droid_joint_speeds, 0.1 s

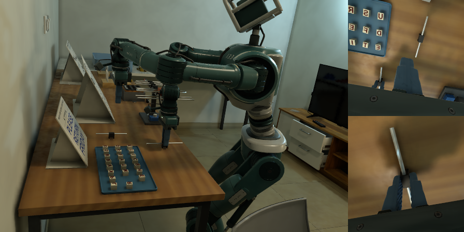R joints 95 -15 -115 84 98 -65 74, 336 140 27, 0 0 -100, 38 -92 0, 13. L joints 93 31 -86 79 92 -95 70, 539 156 183, 1 -1 -100, 36 -93 1, 0. Torso joints 351. Base. Camera 249 1318 509, 5 -95 -30, -99 -9 11

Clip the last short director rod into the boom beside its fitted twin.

[0.10, 0.04, 0.10, 0.07, 0.06, -0.08, 0.00, 1.00, 0.00, 0.00, 0.00, 0.01, 0.00, 0.00, 0.00, 1.00, 0.001, 0.000, 0.000, 0.00]
